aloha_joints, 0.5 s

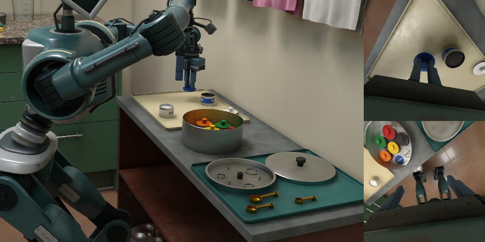R joints 122 14 -87 97 -58 96 -95, 352 9 1039, 0 0 -100, 0 -100 0, 110. L joints 78 85 -78 82 -91 90 -132, 397 574 829, 1 0 -100, 79 -62 1, 16. Torso joints 266. Base. Camera 353 -1499 1441, 1 94 -35, 100 1 6
[1.363, 1.483, -1.353, 1.423, -1.585, 1.570, -2.297, 0.15, 2.124, 0.249, -1.520, 1.685, -1.013, 1.683, -1.658, 1.00, 0.266, 0.000, 0.000, 0.000]

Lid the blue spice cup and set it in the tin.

[1.503, 1.239, -1.423, 1.222, -1.618, 1.633, -2.255, 0.00, 2.123, 0.249, -1.521, 1.687, -1.014, 1.681, -1.657, 1.00, 0.267, 0.000, 0.000, 0.000]
